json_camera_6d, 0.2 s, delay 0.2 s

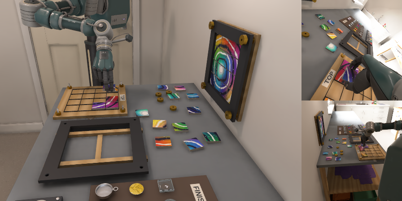R -166 -61 926, -1 89 45, 10 45 -89, 43, tips 16 18 124, 24 77 125, 7 77 125, -10 43 56, -22 41 51. Base. Camera 452, 2 -89 -46
{"arm": {"position": [-0.166, -0.061, 0.926], "rotation": [0.995, -0.041, 0.093, 0.101, 0.449, -0.888], "gripper": 0.043, "thumb": [0.016, 0.018, 0.124], "index": [0.024, 0.077, 0.125], "middle": [0.007, 0.077, 0.125], "ring": [-0.010, 0.043, 0.056], "little": [-0.022, 0.041, 0.051]}, "base": [0.000, 0.000, 0.000]}

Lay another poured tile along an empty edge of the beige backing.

{"arm": {"position": [-0.264, -0.056, 0.912], "rotation": [0.994, -0.043, 0.105, 0.113, 0.450, -0.886], "gripper": 0.028, "thumb": [0.017, 0.033, 0.121], "index": [0.023, 0.070, 0.124], "middle": [0.006, 0.070, 0.123], "ring": [-0.010, 0.042, 0.055], "little": [-0.021, 0.041, 0.052]}, "base": [0.000, 0.000, 0.000]}
